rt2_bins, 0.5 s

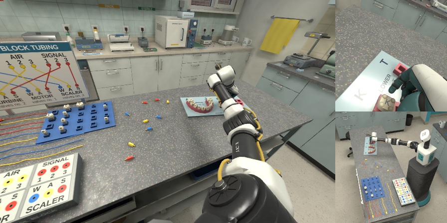R 312 -856 950, 22 -13 -97, -50 -86 0, 25, tips 15 19 124, 16 74 126, 7 45 65, -10 41 57, -22 41 52. Base. Head -46 35. Camera 97 -70 1385, 51 -58 -63, -71 -70 6

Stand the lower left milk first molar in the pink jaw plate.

0 187 168 141 127 124 163 179 128 128 128 128 128 128 128 128 132 128 128 130 128 127 131 128 128 128 128 128
